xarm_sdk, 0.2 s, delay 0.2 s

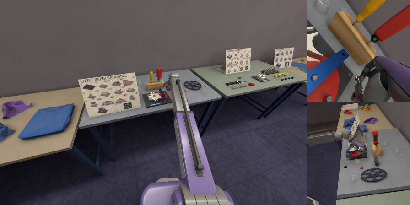R 884 -45 43, 5 -18 -98, 96 28 0, 0, tips 18 39 103, 20 54 103, 7 33 73, -8 29 66, -17 31 58. Base. Camera 40 164 644, 74 -6 -67, -8 -100 0
arm.set_servo_cartesian([884.4, -45.2, 42.7, -179.7, 10.7, 106.5])
arm.set_gripper_position(0)
arm.move_thumb(18.0, 38.7, 103.3)
arm.move_index(20.0, 54.1, 102.6)
arm.move_middle(6.9, 32.8, 73.0)
arm.move_ring(-7.6, 29.1, 66.1)
arm.move_little(-16.7, 30.8, 58.4)
base.move(0.0, 0.0, 0.0)

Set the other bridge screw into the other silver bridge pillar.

arm.set_servo_cartesian([884.5, -20.2, 65.9, -178.5, -6.8, 103.6])
arm.move_thumb(18.4, 41.8, 101.4)
arm.move_index(20.5, 50.8, 100.6)
arm.move_middle(6.9, 32.9, 73.1)
arm.move_ring(-7.8, 29.1, 64.4)
arm.move_little(-15.8, 31.0, 59.2)
